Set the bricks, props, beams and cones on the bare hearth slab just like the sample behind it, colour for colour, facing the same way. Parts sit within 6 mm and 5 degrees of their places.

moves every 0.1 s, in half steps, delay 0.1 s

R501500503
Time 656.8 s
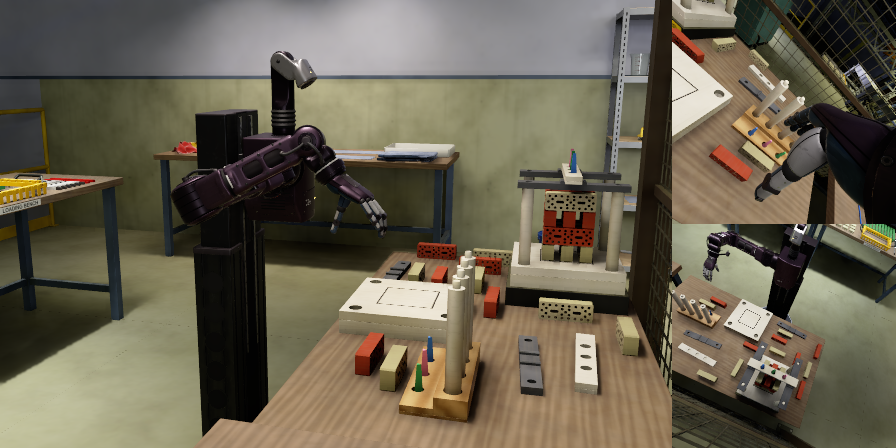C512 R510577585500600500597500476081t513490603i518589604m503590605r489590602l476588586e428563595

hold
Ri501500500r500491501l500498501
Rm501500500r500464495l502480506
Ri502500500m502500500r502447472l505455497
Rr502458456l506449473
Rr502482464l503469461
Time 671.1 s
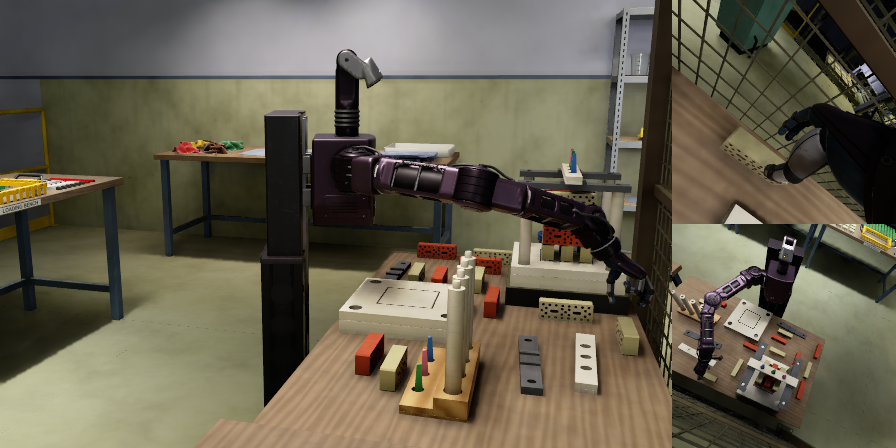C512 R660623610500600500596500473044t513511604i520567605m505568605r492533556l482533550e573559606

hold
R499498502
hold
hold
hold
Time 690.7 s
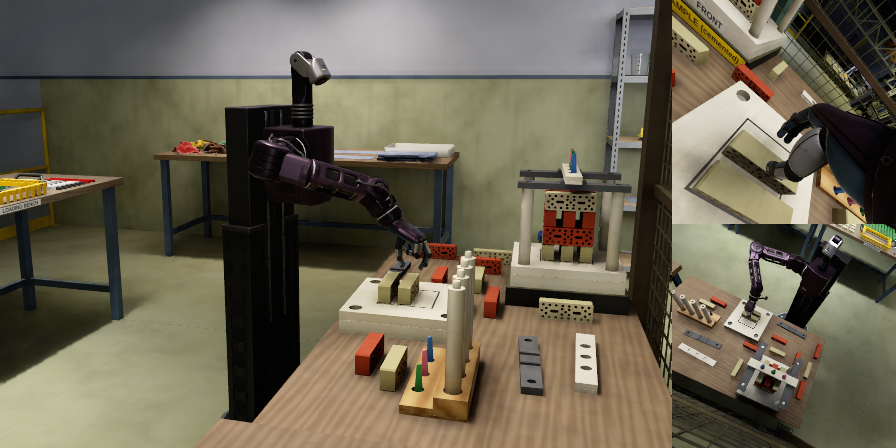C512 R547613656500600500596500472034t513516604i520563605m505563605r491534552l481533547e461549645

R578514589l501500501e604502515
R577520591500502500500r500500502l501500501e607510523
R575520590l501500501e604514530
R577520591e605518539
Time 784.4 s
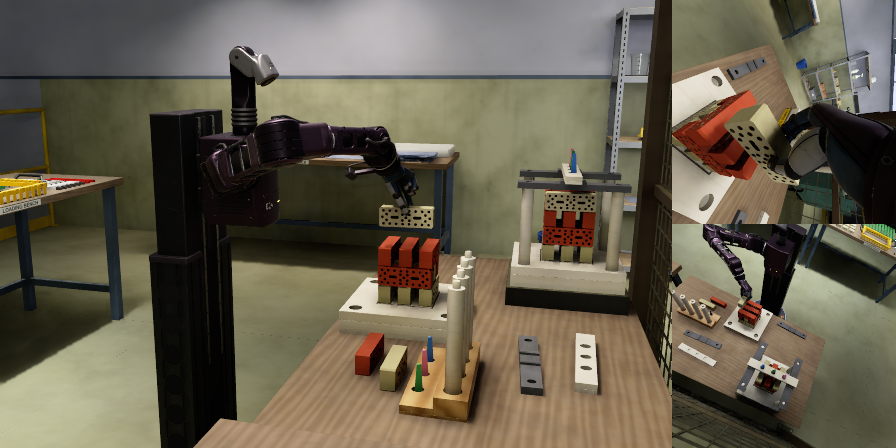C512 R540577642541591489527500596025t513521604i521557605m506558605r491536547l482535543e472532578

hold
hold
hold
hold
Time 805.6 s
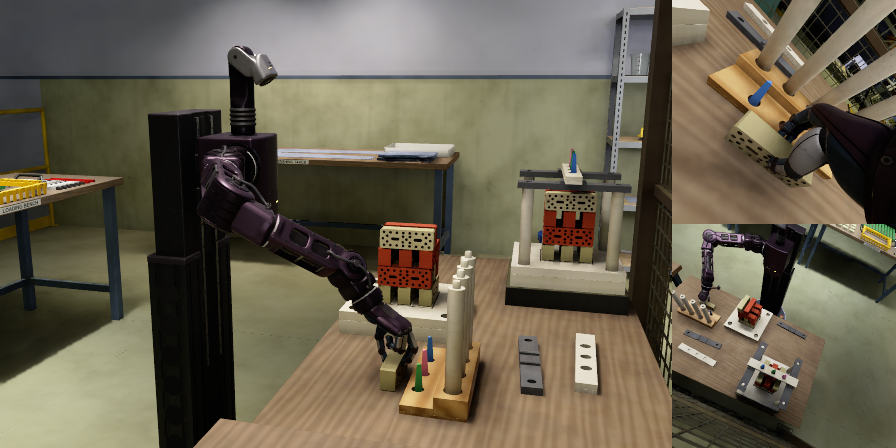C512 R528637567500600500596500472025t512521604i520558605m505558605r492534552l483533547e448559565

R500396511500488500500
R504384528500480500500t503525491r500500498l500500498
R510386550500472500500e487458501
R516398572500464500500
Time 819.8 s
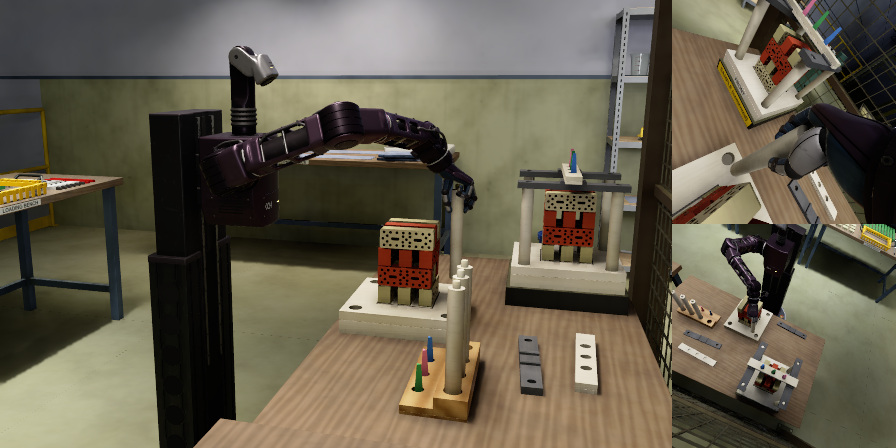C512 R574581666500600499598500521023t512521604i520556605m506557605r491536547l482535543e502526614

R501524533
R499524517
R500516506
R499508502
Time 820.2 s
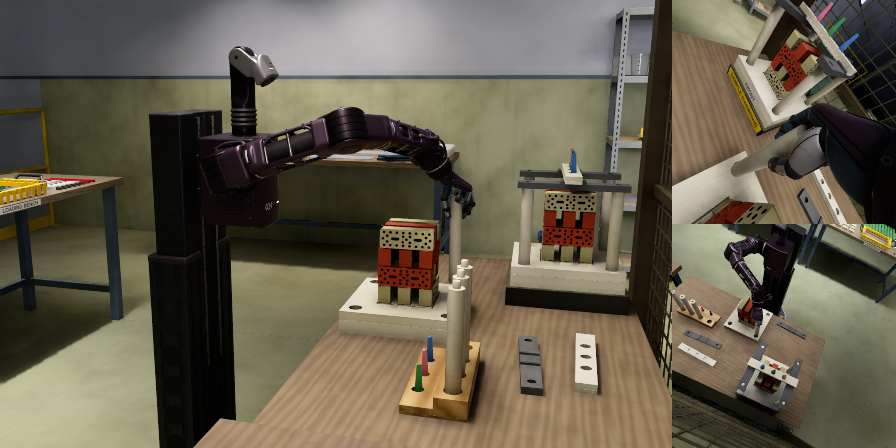C512 R575586672500600500597500524023t512521604i520556605m506557605r491536547l482535543e505529619

R497502501
hold
hold
hold
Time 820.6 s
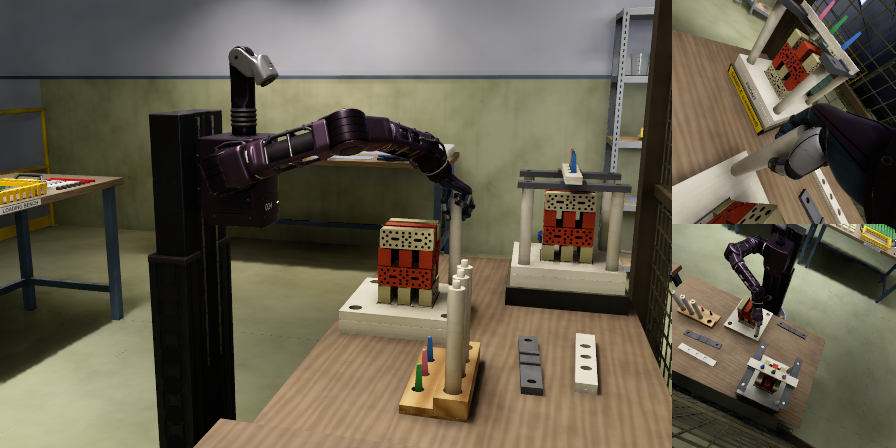C512 R575587672500600500597500524023t512521604i520556605m506557605r491536547l482535543e505530619

hold
hold
R498496499
hold
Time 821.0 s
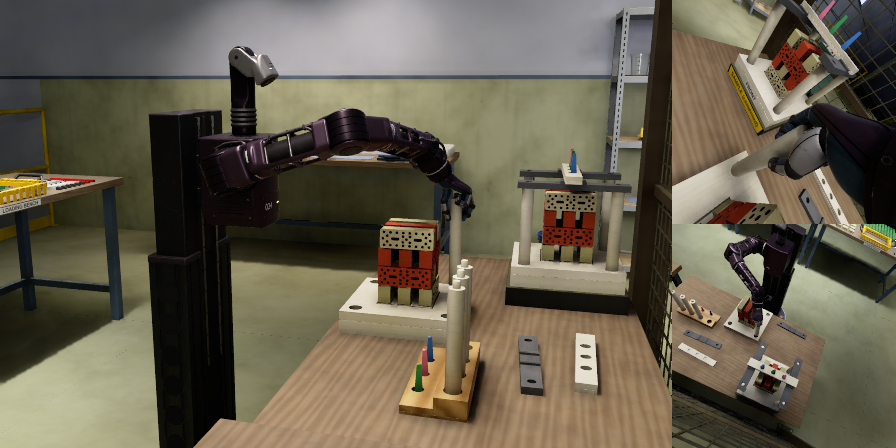C512 R575587672500600500597500524023t512521604i520556605m506557605r491536547l482535543e505530619

hold
R497498503
hold
hold
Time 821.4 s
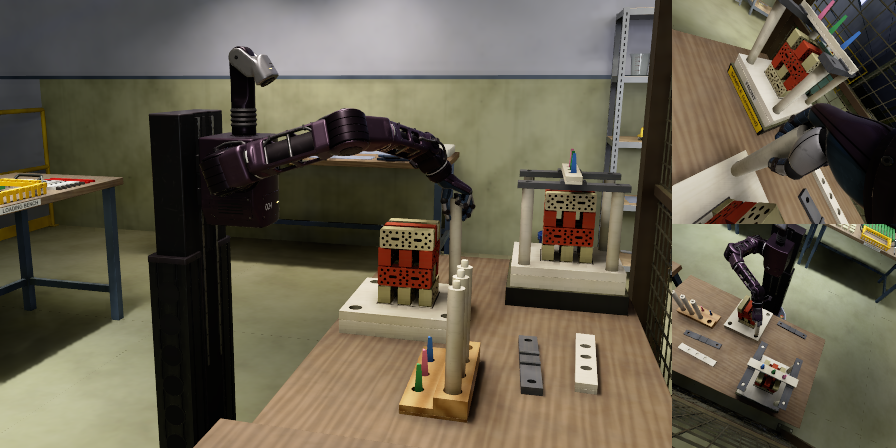C512 R575587672500600500597500524023t512521604i520556605m506557605r491536547l482535543e505530619

R500498500
R502500501
R506500500
R508500501
R506500500
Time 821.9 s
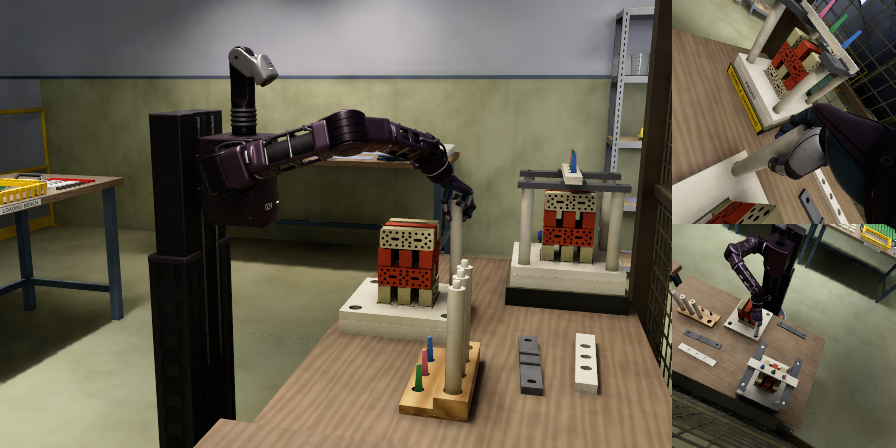C512 R575588672500600500597500524023t512521604i520556605m506557605r491536547l482535543e505531619

R504502500
R502502501498500499500
R499502502
R497504503
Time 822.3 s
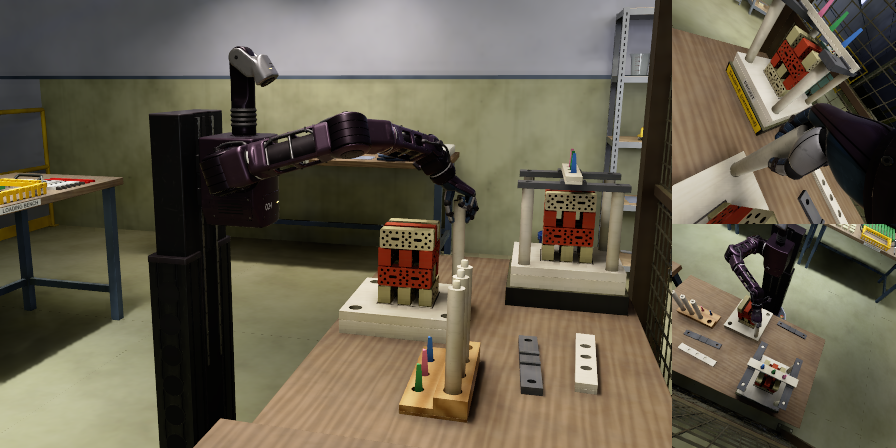C512 R577589672500600500597500524023t512521604i520556605m506557605r491536547l482535543e506532620

R497506501
R497508501
R499506502
hold
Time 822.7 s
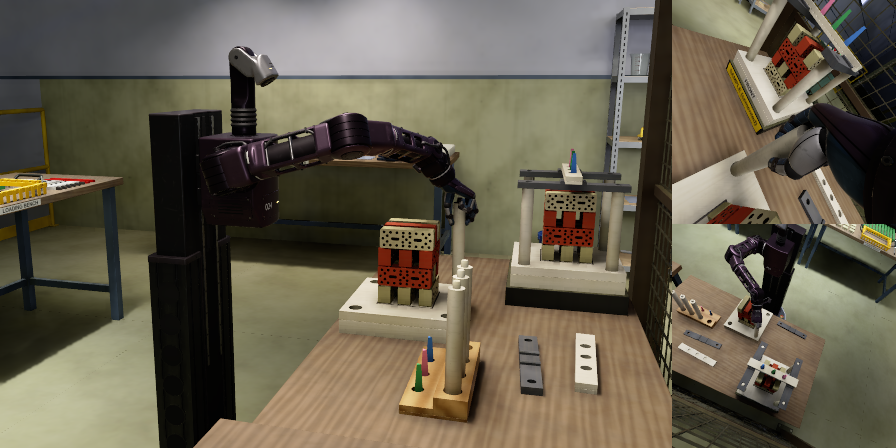C512 R577590672500600500597500524023t512521604i520556605m506557605r491536547l482535543e506533620

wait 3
R497498501
hold
hold
R497504501
R497512501
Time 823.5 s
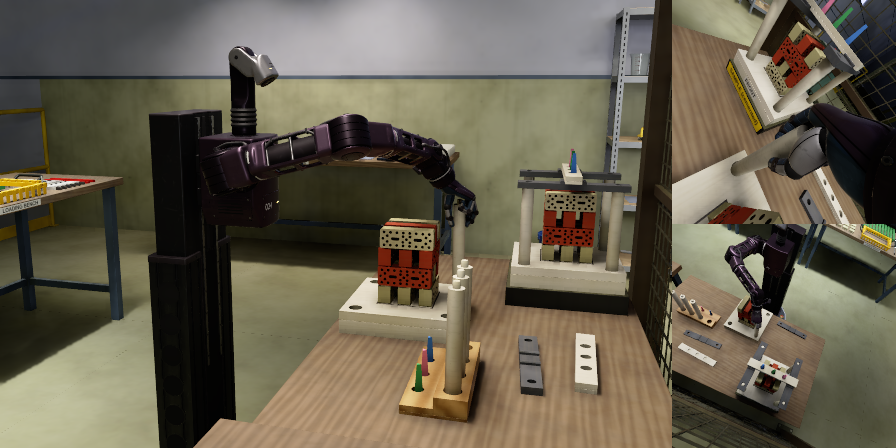C512 R577591672500600500597500524023t512521604i520556605m506557605r491536547l482535543e506533620

R497518501
R498518504
R498510504
hold
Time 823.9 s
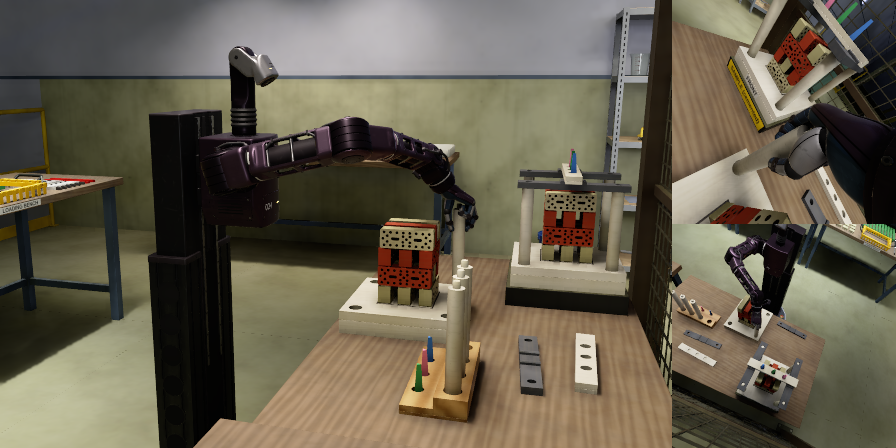C512 R577595671500600500597500524023t512521604i520556605m506557605r491536547l482535543e507535620

hold
R497500501t502513497i499493498m499494498
Rt501504499i500498499m500498499
Rt500499500i500501500m500501500
Rt500497500i500503500m500503500
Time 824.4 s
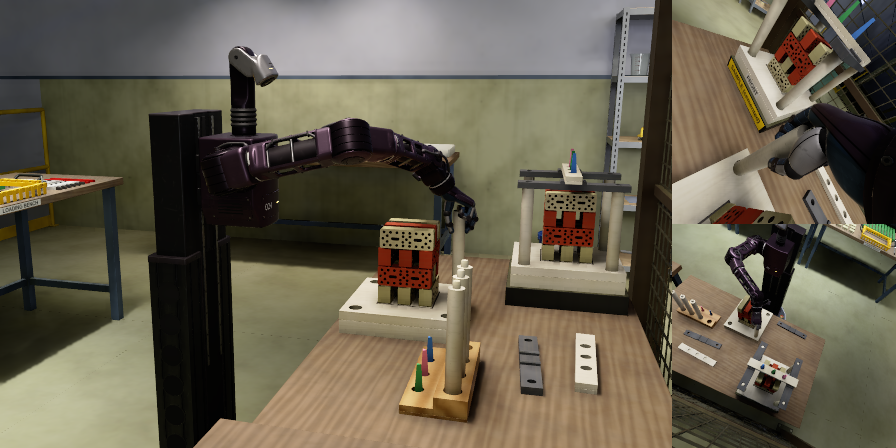C512 R577595672500600500597500524025t512520604i520557605m505558605r491536547l482535543e507535620

Rt500495500i500505500m500505500
Rt500489500i500513500m500511500r500500503l500499503
Rt500492500i500510500m500509500r500499503
Rm500505500r500498506l501498505
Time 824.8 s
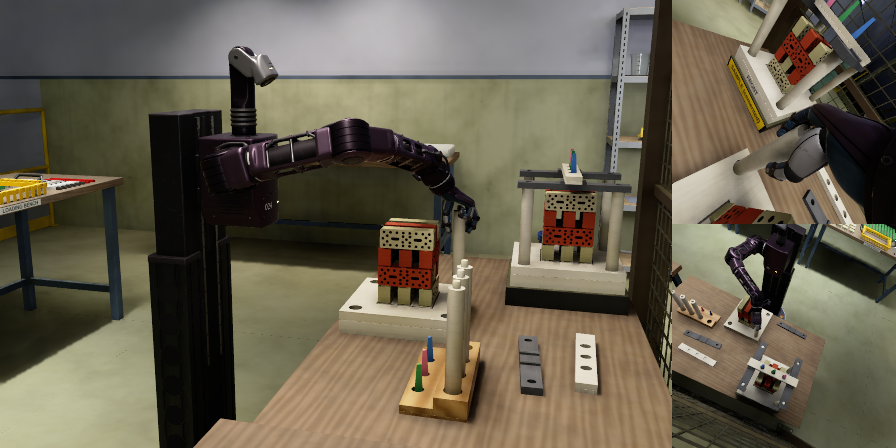C512 R577595671500600500597500524042t512512604i520566606m505566605r491536549l481534544e507535620

Ri500501500r500500503l500500503
Rr500500503l500500502
R499494502l500500501
R499476502r500500502l501500501
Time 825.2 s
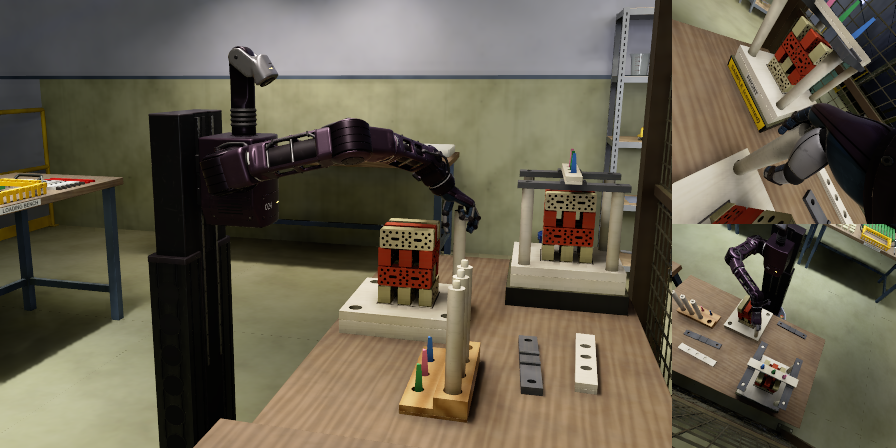C512 R577595672500600500597500524047t512510604i520569606m505569605r491535553l481534548e507535620

R499456502e493474501
R497436503r500500501l501500501e490466502
R497428503e490464504
R499424502r500499501e490468504
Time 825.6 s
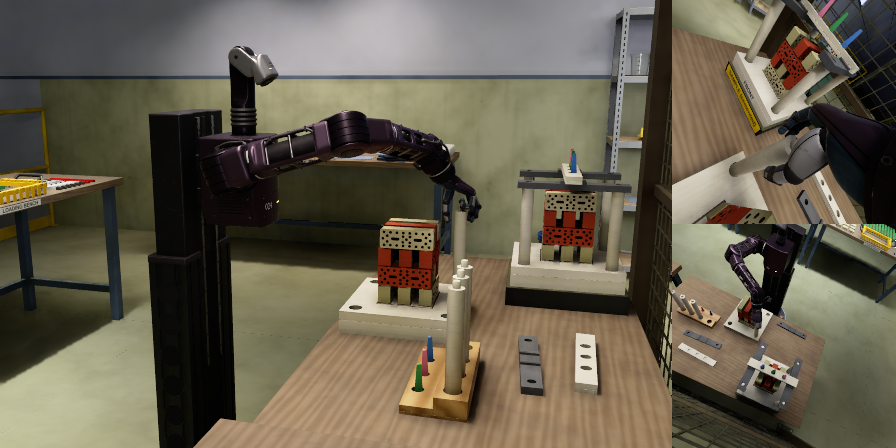C512 R577586672500600500597500524047t512509604i520569606m505569605r491535555l482533549e506532620

R499424497l500499501e488468502
R494432474500506500500
R487446443500512500500
R479472409500518500500
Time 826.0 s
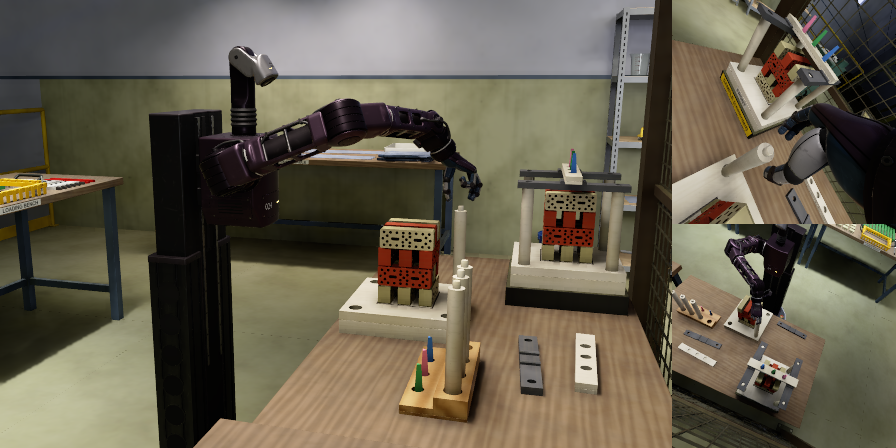C512 R576573669500600500598500522047t512510604i520569606m505569605r491534555l482532550e503525620

R476492390500522500500e461486427
R475504383500522500500e457490426
R475504383500524500500e456494430
R475506383499524502500e454500433
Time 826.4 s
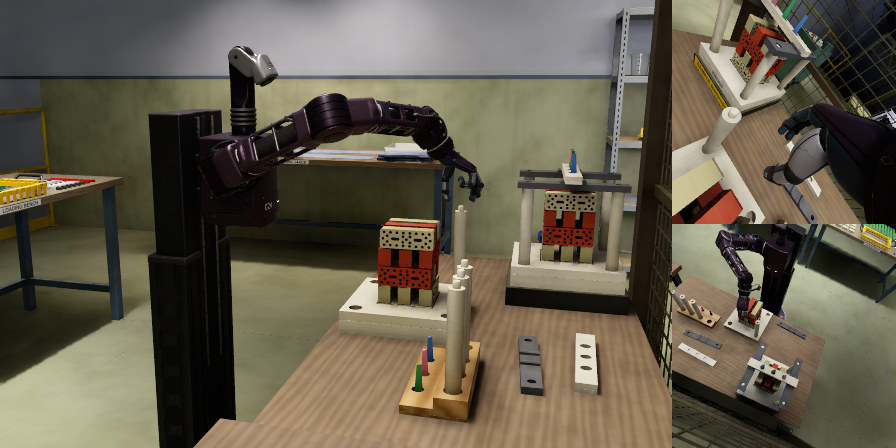C512 R572571647501600500600499508047t512510604i520569606m505569605r491534556l482532550e496522606

R476504382499524502500e454504438
R476504382499524502500e453506441
R477506384498524499500e453508446
R476506386498524499500e454510450
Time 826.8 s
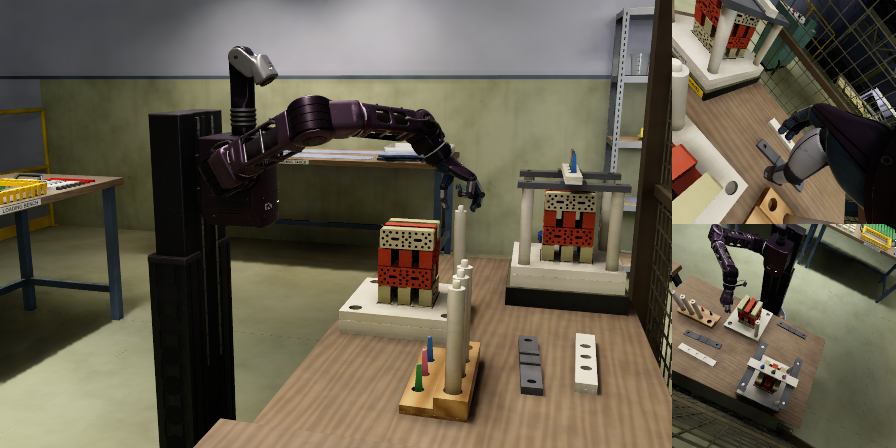C512 R568572624500600500600500491047t512510604i520569606m505569605r491534556l482532550e487523594

R477504384500524500500e455512453
R475504383499522502500e457514458
R475504383499522502500e460516462
R477504384498524499500e462516467
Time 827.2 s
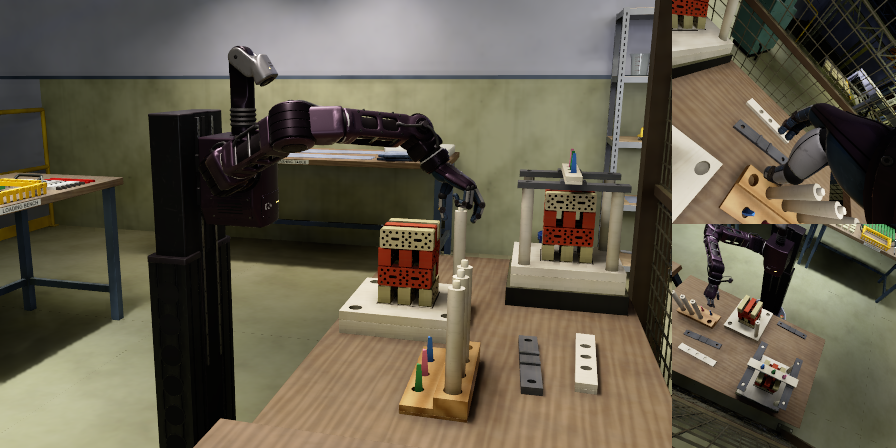C512 R563574601500600500597500476047t512510604i520569606m505569605r491534556l482532550e478525584

R477504384498524499500e465516470
R477506384498524499500e470518474
R475506383499524502500e474518478
R476506382500524500500e480518481
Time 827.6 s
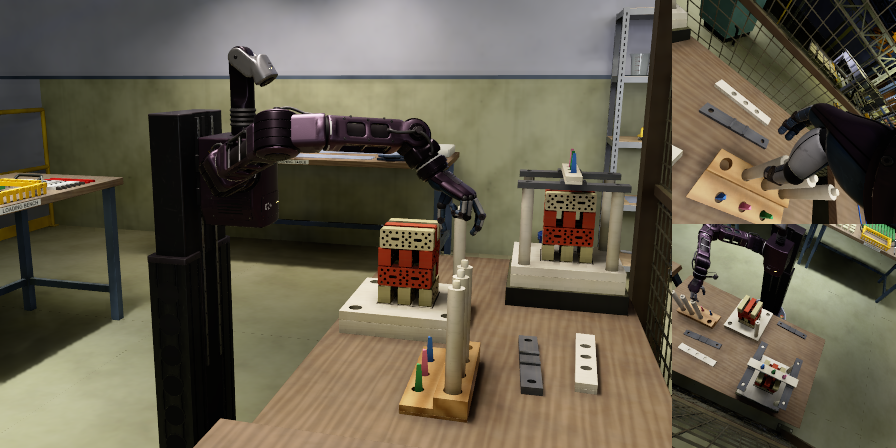C512 R559575578500600500592500461047t512510604i520569606m505569605r491534556l482532550e471528578

R475504383500524500500
R477504384498524499500
R477504384498524499500
R477504384498524499500
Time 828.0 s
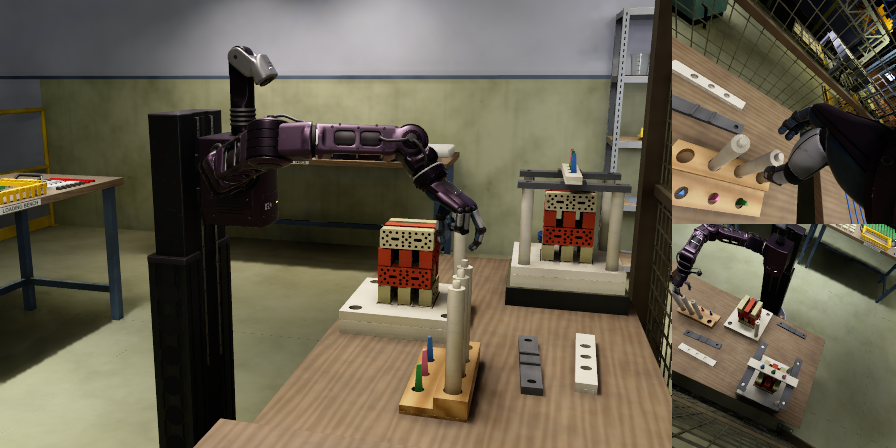C512 R555576554500600500585500447047t512510604i520569606m505569605r491534556l482532550e468532575

R476506390500522500500
R482518414497518501500
R489526443497512501500
R496520474498506499500
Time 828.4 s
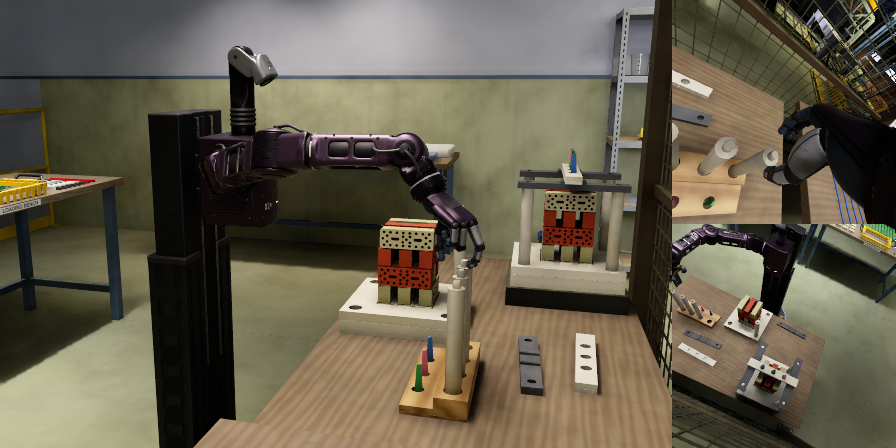C512 R551579534499600500577501436047t512510604i520569606m505569605r491534556l482532550e470537575

R497508492
hold
hold
hold
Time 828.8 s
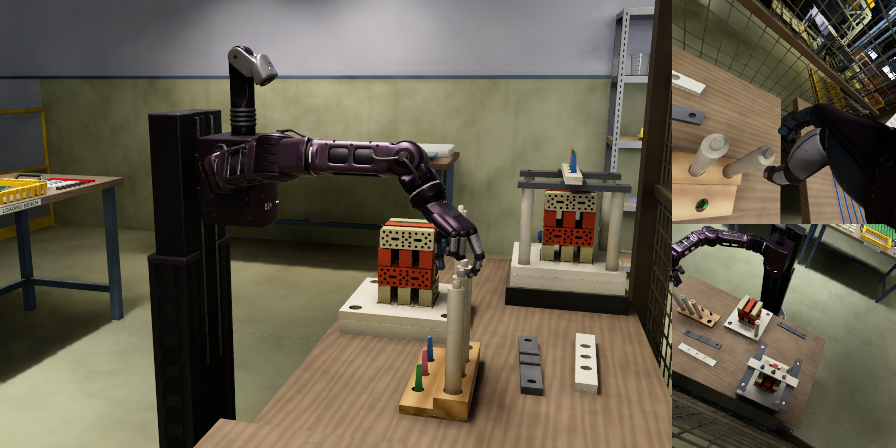C512 R551581532500600500576500434047t512510604i520569606m505569605r491534556l482532550e471539575

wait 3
R500498504
hold
R500498504
hold
hold
R498516504e500500500
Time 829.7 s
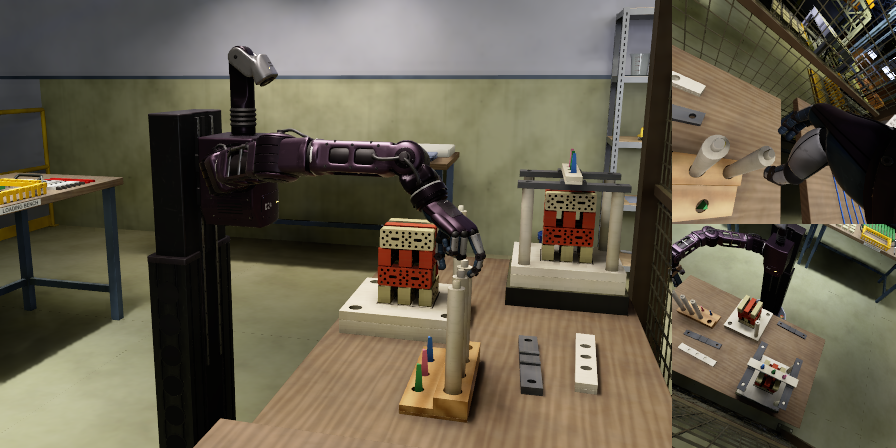C512 R551581532500600500576500435047t512510604i520569606m505569605r491534556l482532550e471539575

R498536504
R498556504
R498564504
R498566504
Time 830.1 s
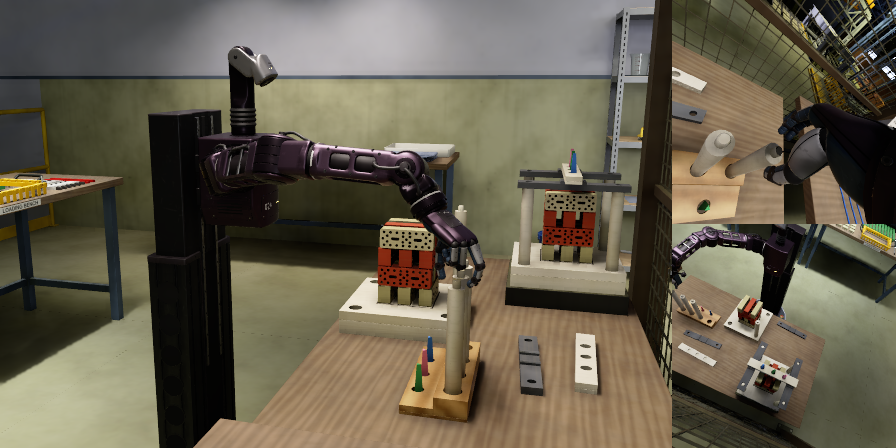C512 R551587533500600500576500435047t512510604i520569606m505569605r491534555l482532550e471540575

R498562504
R498550504
R499534502
R499516502
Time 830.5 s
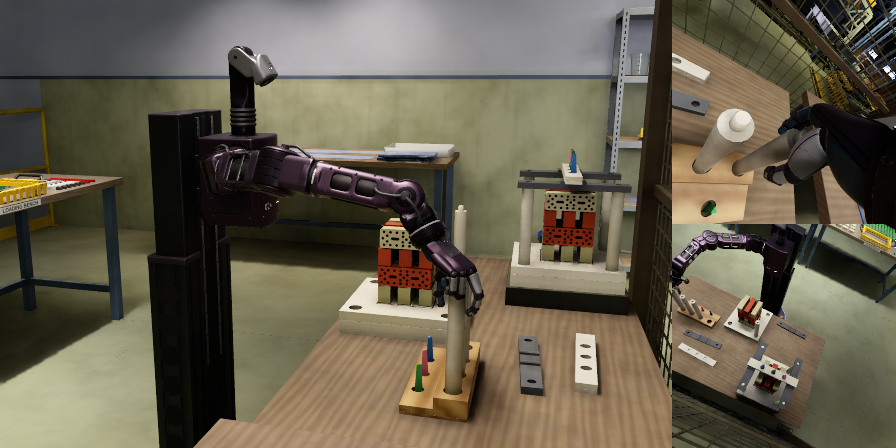C512 R551599533500600500576500434047t512510604i520569606m505569605r491534555l482532550e472546574

hold
hold
R498498504
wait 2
Rt500505500i500495500m500495500
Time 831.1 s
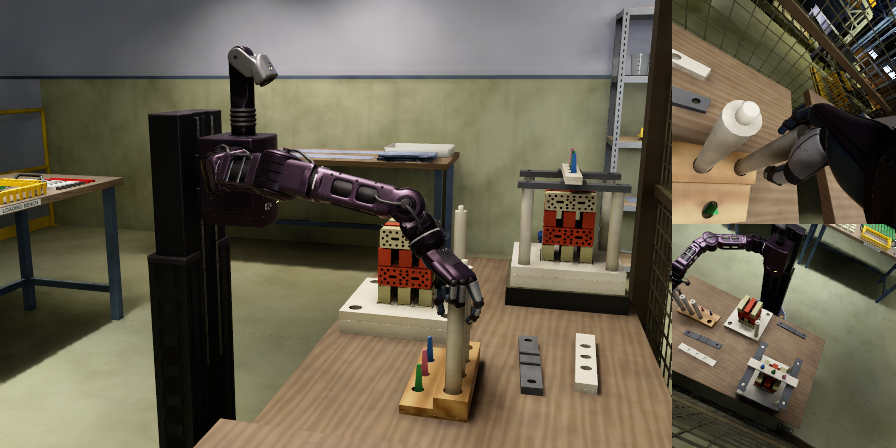C512 R551602533500600500576500434047t512510604i520569606m505569605r491534555l482532550e472547574

hold
Rt500505500i500495500m500495500
Rt500504500i500494500m500495500
Rt500504500i500494500m500495500
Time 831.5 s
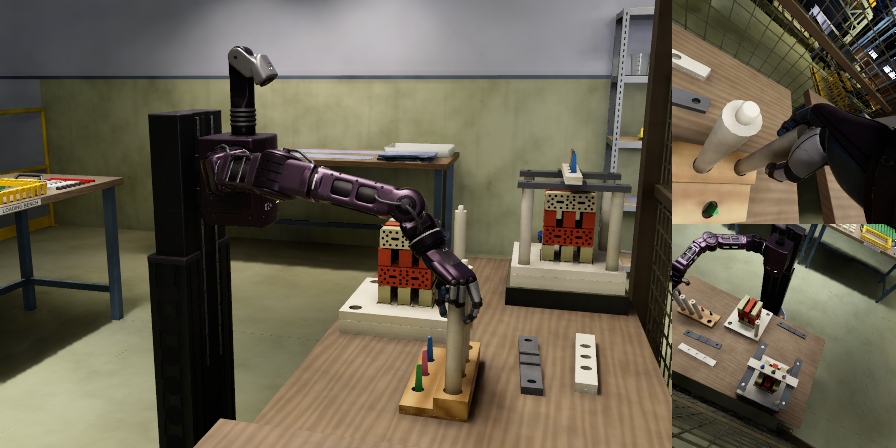C512 R551602533500600500576500434036t512514604i520563606m505563605r491534555l482532550e472547574

Rt500504500i500494500m500495500
Rt500504500i500494500m500495500
Rt500504500i500494500m500495500
Rt500499500i499498500m500495500
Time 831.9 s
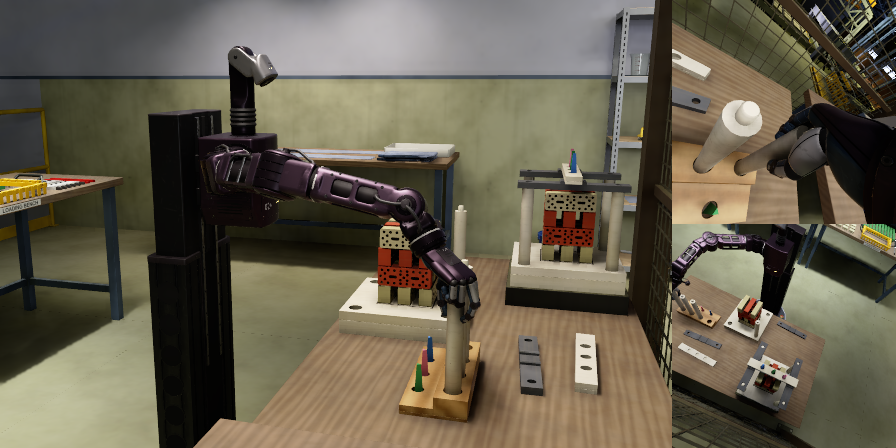C512 R551602533500600500576500434026t512518604i521556606m505557605r491534555l482532550e472547574

Rt501506499i499496499m500498499
Rt501514497i499494498m500496498r500500498l501500498
Rt502521495i499492497m500494497
R499486502t502519495m500493497r500500497l501500498
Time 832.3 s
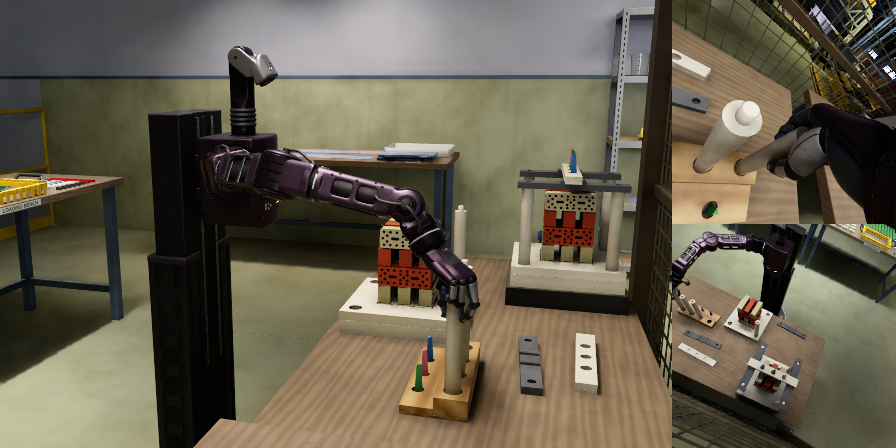C512 R551602533500600500576500434024t512519604i520555606m505556605r491534555l482532549e472547574

R498464504t502519495i498490497m499491497l501500498
R498440504i498489497r500500498l501500498
R498424506t501518495r500500498l500500498e498466504
R490414513500496500500e487458501
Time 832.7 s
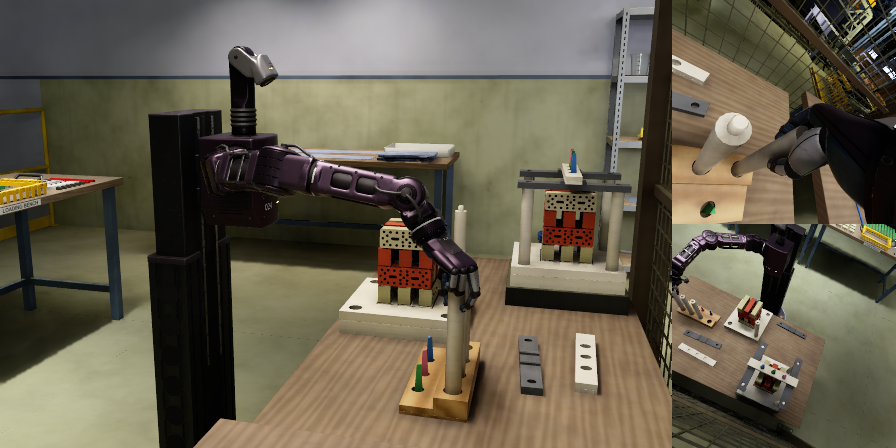C512 R551595533500600500576500435023t513520604i520555605m505556605r492533552l483532547e471545574

R475410529500492500500r500500498l500500498
R458412543500488500500
R446412556500484500500r500500498l500501498
R441414564500480500500
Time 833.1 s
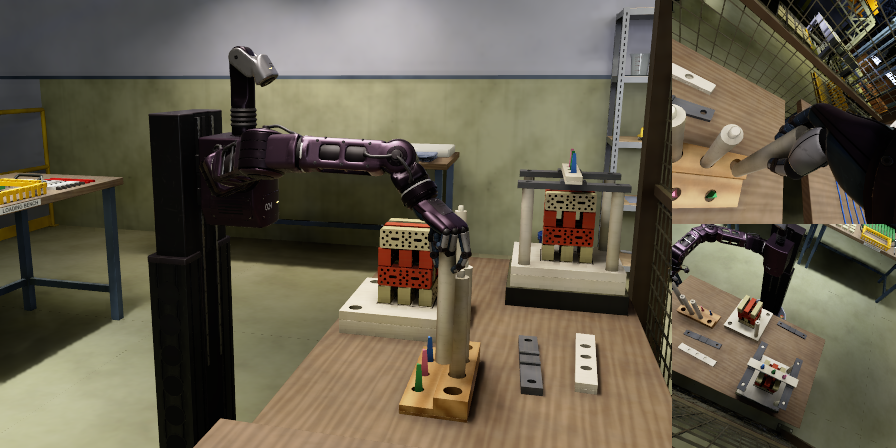C512 R546579538500600500579500439023t513520604i520555606m504556605r492533550l482533545e464536572

R438416570500478500500
R436420575502478501500r500501499l500501499e427480489
R435422579501478503500
R435426583501476503500
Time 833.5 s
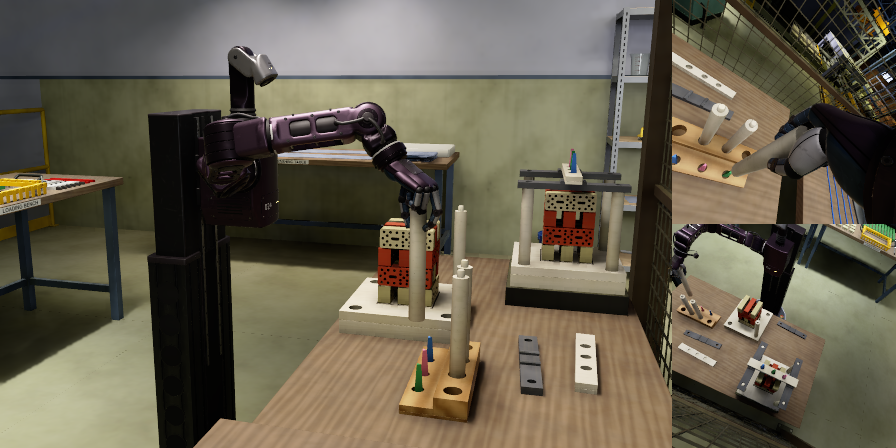C512 R535564551500600500587500451023t513520604i520555606m504556605r492534548l482534543e449532569

R439432589499474502500
R443440595502470501500t500518495i499490497r500501499l500501500
R449448602502470501500
R455458609502468501500e471488503
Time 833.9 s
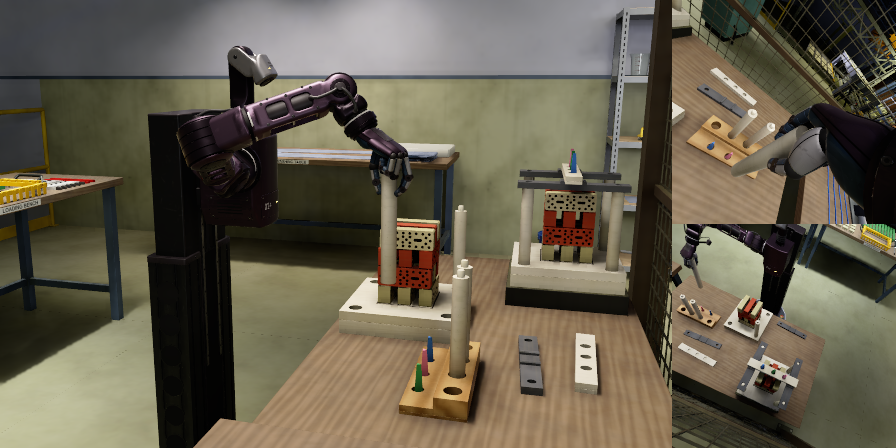C512 R523551567500600500594500467023t512520604i520555606m504556605r492535548l482535543e439531568

R460470616502468501500e475478507
R465478620501466503500e484478508
R470486624501466503500e497482507
R474492624500466500500e505480509
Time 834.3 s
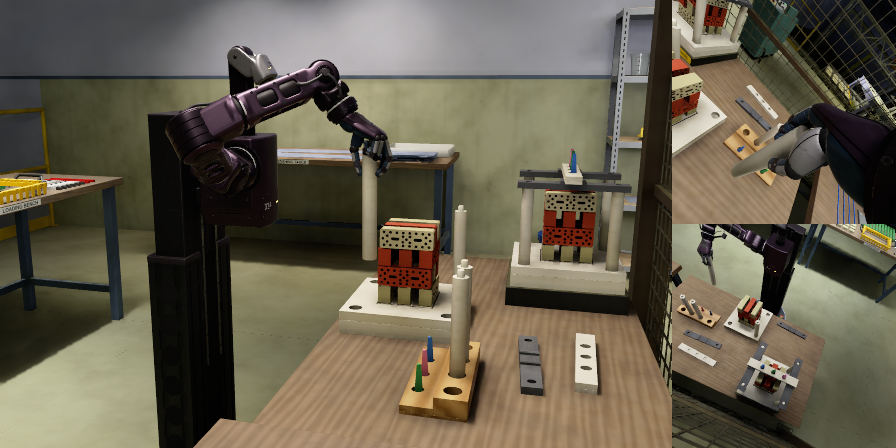C512 R515546589500600499599500488023t512520604i521555605m504556605r492535547l481535543e434528569

R477496627500466500500e510476508
R479498628502464501500e516468513
R479502628502464501500
R483506625502466501500
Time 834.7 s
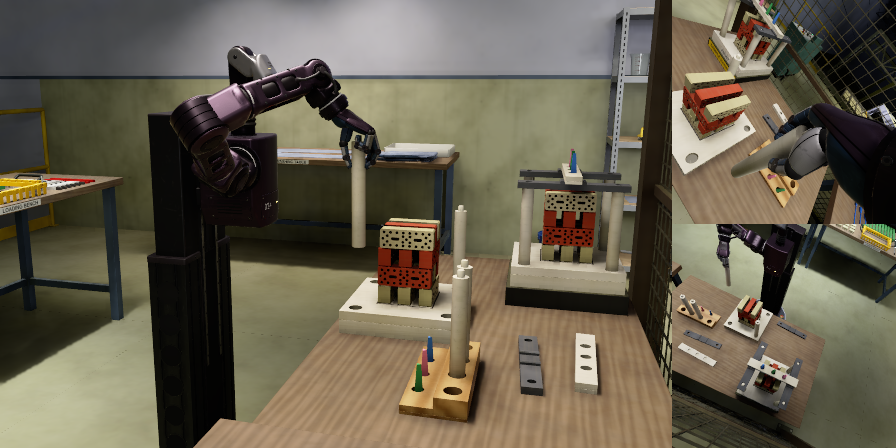C512 R511546613500600499599500510023t512520604i521555605m504556605r492535547l481535543e436523571

R487512625502466501500
R493520625502468501500
R499530621502468501500
R507542618502468501500
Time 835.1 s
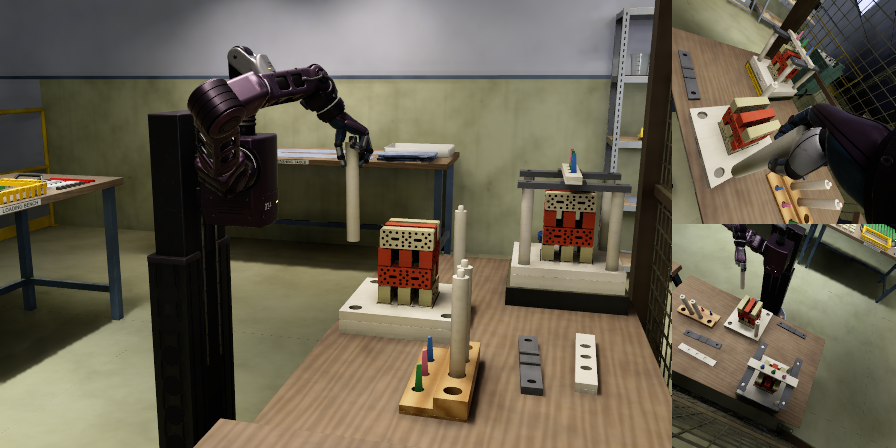C512 R508549636500600499595500532023t512520604i521555605m504556605r492535547l481535543e443515575

R514554612502470501500
R522564609502472501500e590474550
R527570602502474501500e594480556
R531574597502476501500e598492560
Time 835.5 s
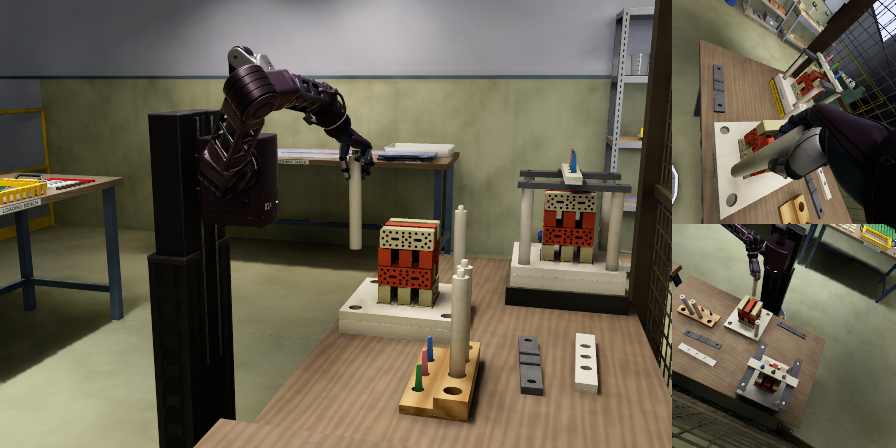C512 R511560656500600499587501549023t512520604i521555605m504556605r492535547l481535543e459509584

R531578591503478499500e601506564
R533578587503480499500e599518565
R531574582503480499500e590526564
R526564574502482501500
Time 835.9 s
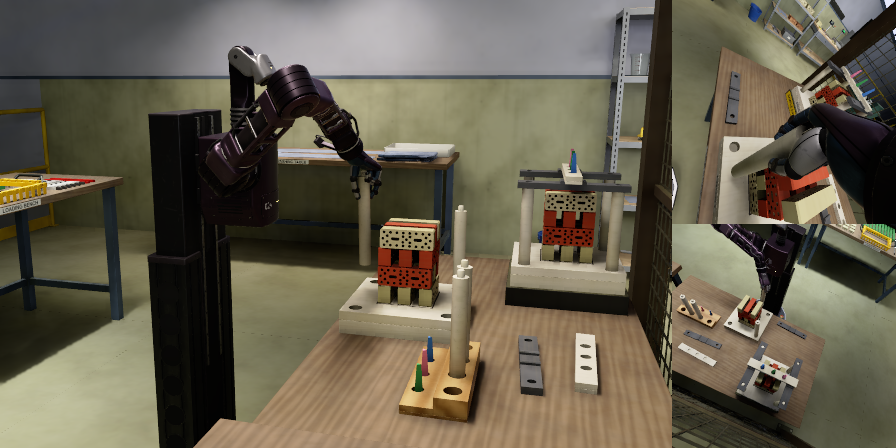C512 R517575673500600499579501561023t512520604i521555605m504556605r492535547l481535543e478508596

R522552561502486501500
R517540548503490499500
R511528535501492498500
R506518522
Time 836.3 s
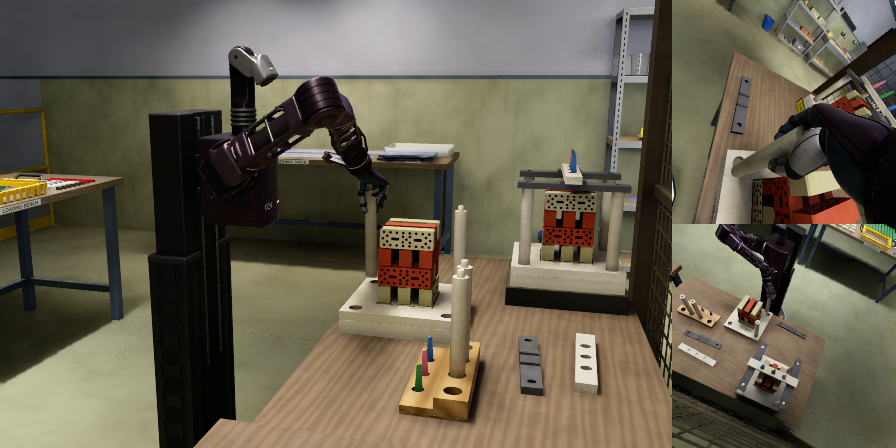C512 R522585684500600500573500568023t512520604i521555605m504556605r492535547l481535543e491514606

R503508514500496500500
Rt502518495i498490497m501491496r500501499
hold
R498498504
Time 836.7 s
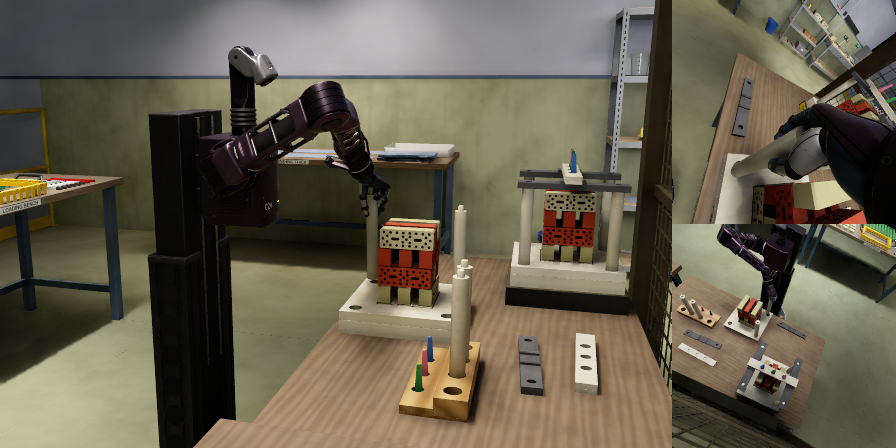C512 R522587686500600500572500570023t512520604i520555605m505556605r492536547l481535543e494516608

hold
hold
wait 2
R497500501
hold
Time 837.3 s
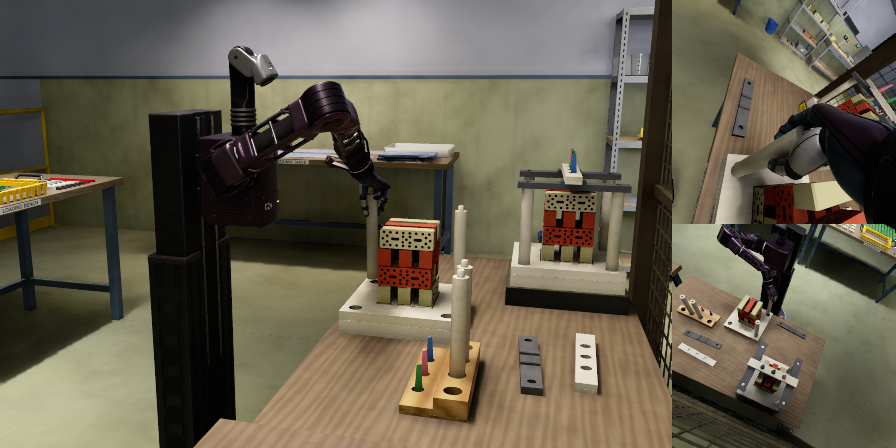C512 R522587686500600500572500570023t512520604i520555605m506556605r492536547l481535543e494516609

hold
hold
R501498503
R503500503
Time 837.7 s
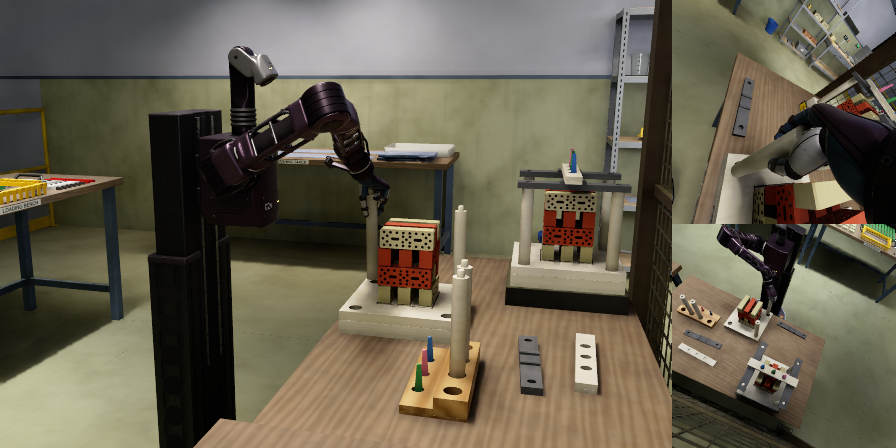C512 R522587686500600500572500570023t512520604i520555605m506556605r492536547l481535543e494517608

R507502505
R508502508
R508502508t503519495
R505502504
